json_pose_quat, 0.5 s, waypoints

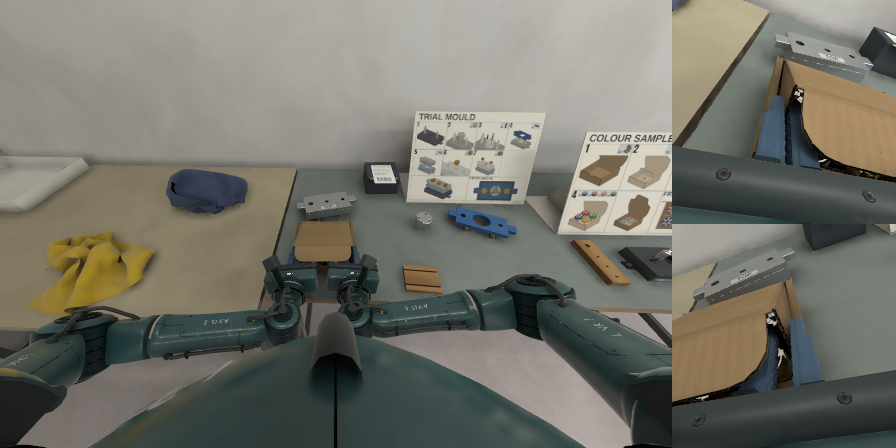R 467 -38 67, 97 -1 -24, -3 -100 -8, 12. L 467 100 67, 98 2 -22, 4 -100 8, 2. Base. Head 0 46. Camera 110 0 535, 70 0 -72, 0 -100 0
{"right": {"position": [0.467, -0.038, 0.067], "rotation": [0.022, -0.785, 0.034, -0.618], "gripper": 0.012}, "left": {"position": [0.467, 0.100, 0.067], "rotation": [0.019, 0.780, 0.041, 0.624], "gripper": 0.002}, "base": [0.000, 0.000, 0.000], "head": [-0.001, 0.801]}

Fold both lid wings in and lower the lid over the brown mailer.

{"right": {"position": [0.430, -0.055, 0.080], "rotation": [0.024, -0.787, 0.031, -0.616]}, "left": {"position": [0.467, 0.100, 0.066], "rotation": [0.018, 0.784, 0.038, 0.619], "gripper": 0.004}}
